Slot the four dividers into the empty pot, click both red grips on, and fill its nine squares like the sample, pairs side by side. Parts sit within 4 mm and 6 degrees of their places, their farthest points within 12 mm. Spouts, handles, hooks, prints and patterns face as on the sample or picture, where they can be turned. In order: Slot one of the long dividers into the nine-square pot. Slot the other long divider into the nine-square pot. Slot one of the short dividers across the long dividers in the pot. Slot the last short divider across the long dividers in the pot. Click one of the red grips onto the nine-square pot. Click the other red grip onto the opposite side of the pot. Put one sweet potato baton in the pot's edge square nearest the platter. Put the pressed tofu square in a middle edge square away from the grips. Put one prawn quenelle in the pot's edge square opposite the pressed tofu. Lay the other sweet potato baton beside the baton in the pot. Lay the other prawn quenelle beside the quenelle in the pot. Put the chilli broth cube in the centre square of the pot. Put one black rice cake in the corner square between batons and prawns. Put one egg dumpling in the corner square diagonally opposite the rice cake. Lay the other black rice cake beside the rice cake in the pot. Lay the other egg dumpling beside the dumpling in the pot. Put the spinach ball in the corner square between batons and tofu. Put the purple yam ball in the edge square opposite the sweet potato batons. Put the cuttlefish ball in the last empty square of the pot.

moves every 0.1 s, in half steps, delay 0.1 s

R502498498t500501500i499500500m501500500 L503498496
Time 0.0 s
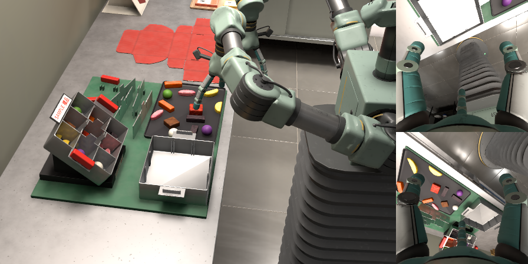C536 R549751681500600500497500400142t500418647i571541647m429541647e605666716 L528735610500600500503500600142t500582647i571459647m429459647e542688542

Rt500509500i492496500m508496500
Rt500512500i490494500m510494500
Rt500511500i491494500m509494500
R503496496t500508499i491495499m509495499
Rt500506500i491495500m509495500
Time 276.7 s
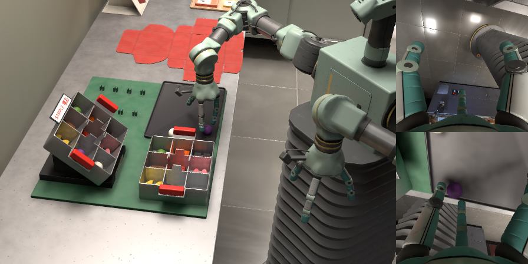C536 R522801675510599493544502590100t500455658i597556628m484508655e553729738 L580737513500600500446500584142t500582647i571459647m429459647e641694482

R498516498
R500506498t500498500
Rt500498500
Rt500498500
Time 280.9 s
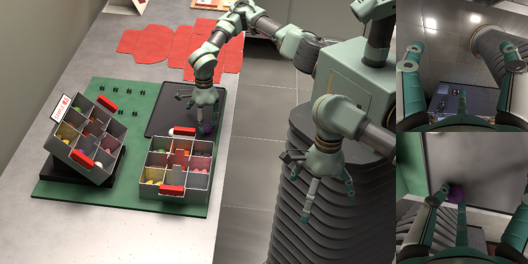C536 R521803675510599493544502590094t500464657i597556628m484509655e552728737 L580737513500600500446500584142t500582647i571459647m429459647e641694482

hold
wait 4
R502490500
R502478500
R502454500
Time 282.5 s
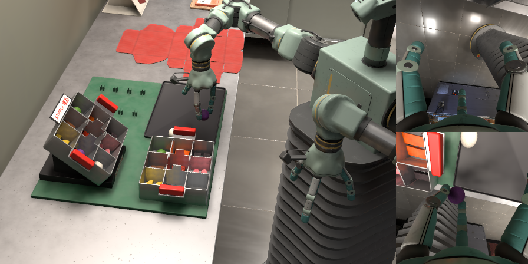C536 R516778659510599493543502590094t500465657i597556628m484510656e536719725 L580737513500600500446500584142t500582647i571459647m429459647e641694482

R449478342500496500500e391440359
R450480340
R450484340498496500500
R450488340
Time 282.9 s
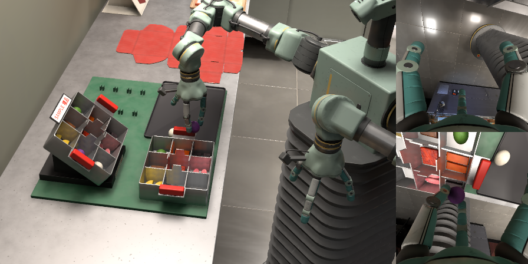C536 R507775634511599494541501591094t500465657i597556628m484510656e520710702 L580737513500600500446500584142t500582647i571459647m429459647e642694482

R450494340498496502500
R452508349
R458528367
R468540397500498502500
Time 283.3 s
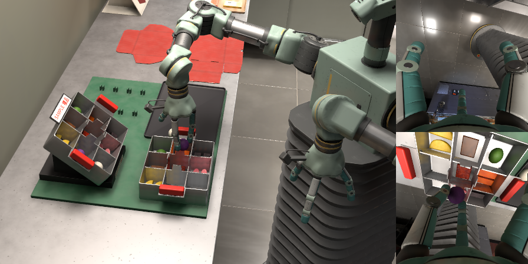C536 R499775609511599493539502592094t500465657i597556628m484510656e511709679 L580737513500600500446500584142t500582647i571459647m429459647e642694482

R481542437
R490534469
R498520489
R500510498
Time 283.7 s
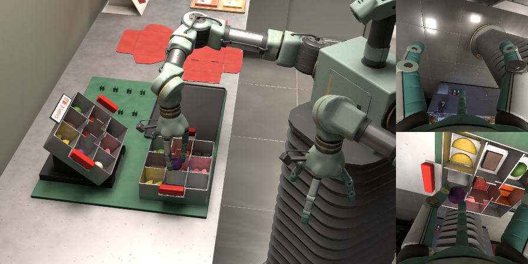C536 R495781599510599494538502592094t500465657i597556628m484510656e509712670 L580737513500600500446500584142t500582647i571459647m429459647e642694482

hold
R502500500
hold
hold
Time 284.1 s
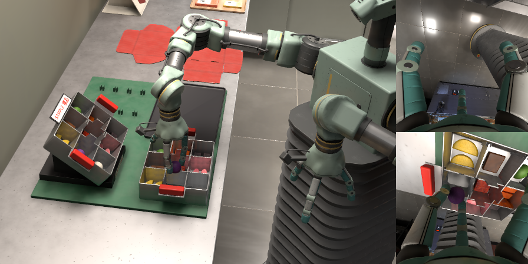C536 R495782598510599493538502592094t500465657i597556628m484510656e509712669 L580737513500600500446500584142t500582647i571459647m429459647e642694482

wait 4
R501498504
hold
hold
hold
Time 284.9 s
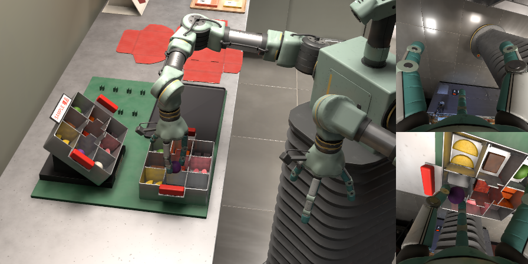C536 R495782599510599493538502592094t500465657i597556628m484510656e509712670 L580737513500600500446500584142t500582647i571459647m429459647e642694482

hold
R504508499498500498500
R505518497497500495500
R503534496
R503544496499500496500
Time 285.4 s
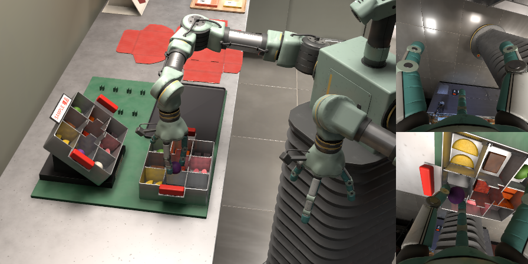C536 R496784598512599493538502592094t500465657i597556628m484510656e509714670 L580737513500600500446500584142t500582647i571459647m429459647e642694482

R502550498
R502552500
R502552500
R502550502
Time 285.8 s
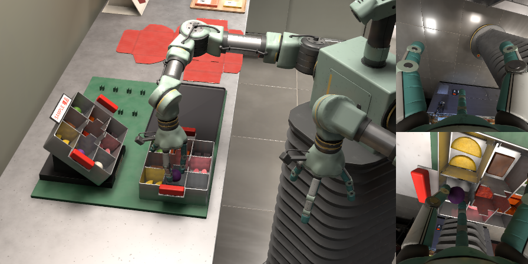C536 R496792598513599493538502592094t500465657i597556628m484510656e508719668 L580737513500600500446500584142t500582647i571459647m429459647e642694482

R502550502
R502546502
R504536501
R504524501
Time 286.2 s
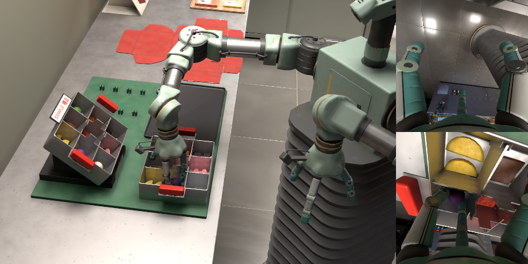C536 R495800598513599493538502592094t500465657i597556628m484510656e508724668 L580737513500600500446500584142t500582647i571459647m429459647e642694482

R502512500
hold
hold
hold
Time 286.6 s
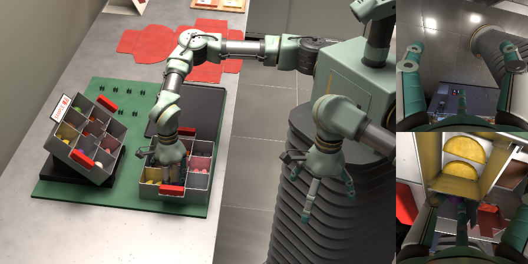C536 R496803598513599492539502592094t500465657i597556628m484510656e508725667 L580737513500600500446500584142t500582647i571459647m429459647e642694482

Rt500499500m501500500
Rm501500500
Rt500498500m500499500
Rt500498500m500499500
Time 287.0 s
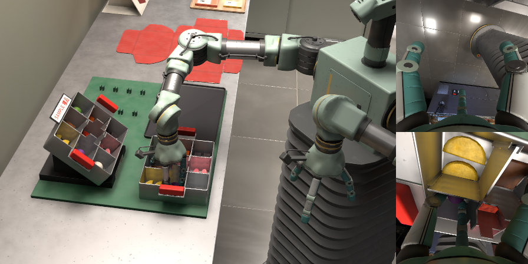C536 R495803598513599492538502592095t500463657i597556628m484510656e508725667 L580737513500600500446500584142t500582647i571459647m429459647e642694482

Rt500498500
Rt500498500
Rt500498500
Rt500498500
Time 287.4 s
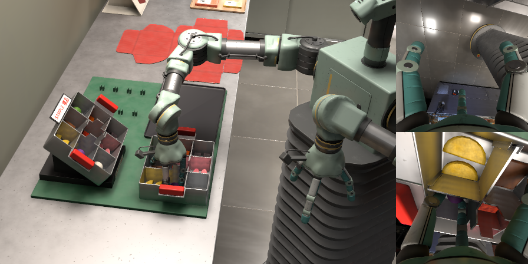C536 R495803598513599492538502592096t500461657i597556628m484509656e508725667 L580737513500600500446500584142t500582647i571459647m429459647e642694482

Rt500498500
Rt500498500
Rt500498500
Rt500498500
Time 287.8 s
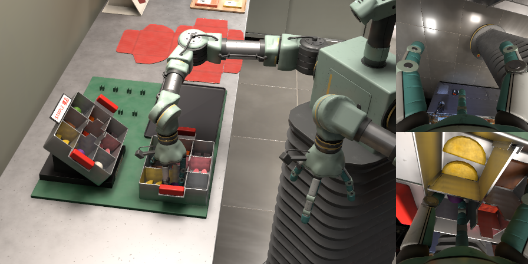C536 R495803598513599492538502592098t500459657i597556628m484509656e508725667 L580737513500600500446500584142t500582647i571459647m429459647e642694482

Rt500498500
Rt500498500
Rt500498500
R504490503t500498500
R504478503t500498500
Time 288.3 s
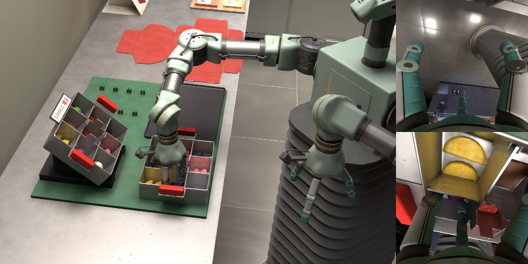C536 R496803598513599492538502592100t500456657i597556628m484509656e508725667 L580737513500600500446500584142t500582647i571459647m429459647e642694482

R504458503t500498500
R502440500t500498500
R502420500t500498500
R504406499502500502500t500498500
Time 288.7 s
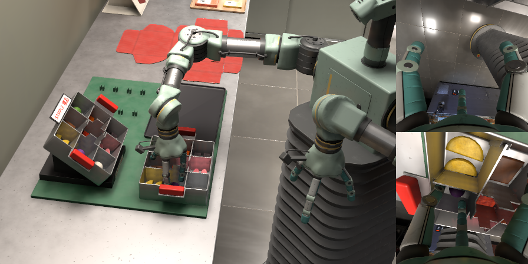C536 R496795598513599492539502592101t500453657i597556628m484509656e508720669 L580737513500600500446500584142t500582647i571459647m429459647e642694482

R513412495506500511500t500498500
R524428491512500521500t500498500
R527460489514500523500t500498500
R522486492512500519500t500498500
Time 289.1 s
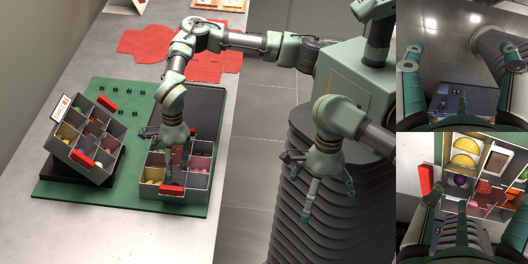C536 R497784597507600496538501592103t500451657i597556628m484509656e508714668 L580737513500600500446500584142t500582647i571459647m429459647e642694482

R513500495t500498500
R509504498t500498500
R504502501502500502500t500498500
Rt500498500
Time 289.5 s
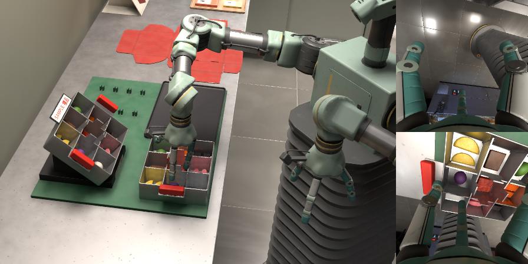C536 R499784596500600500538500592105t500448657i597556628m484509656e509711665 L580737513500600500446500584142t500582647i571459647m429459647e642694482

Rt500498500
Rt500498500
Rt500498500
Rt500498500
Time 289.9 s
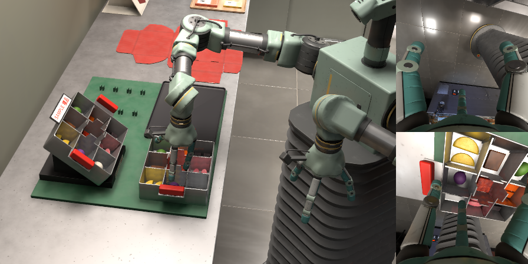C536 R499784596500600500538500592107t500445657i597556628m484509656e509711665 L580737513500600500446500584142t500582647i571459647m429459647e642694482

Rt500498500
Rt500498500
Rt500517502i485492513m501499499
R504492501t500555495i448474529
